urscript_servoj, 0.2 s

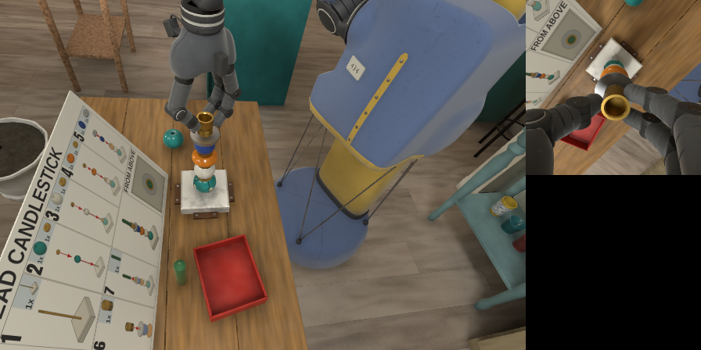R joints 145 14 -124 107 -57 46 -12, 667 13 263, -1 1 -100, -98 -20 0, 21, tips 0 -23 176, 15 21 178, -15 21 178. Torso joints 464. Camera 862 399 663, -44 -44 -79, -82 54 16
servoj([2.5287, 0.2511, -2.1630, 1.8652, -0.9974, 0.7963, -0.2075])
rq_move(220)
set_thumb([0.000, -0.023, 0.176])
set_index([0.015, 0.021, 0.178])
set_middle([-0.015, 0.021, 0.178])
set_torso([0.464])

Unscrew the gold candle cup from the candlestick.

servoj([2.5702, 0.2274, -2.2196, 1.8734, -0.9152, 0.8155, -0.6378])
rq_move(245)
set_thumb([0.000, -0.009, 0.171])
set_index([0.015, 0.010, 0.174])
set_middle([-0.015, 0.010, 0.174])
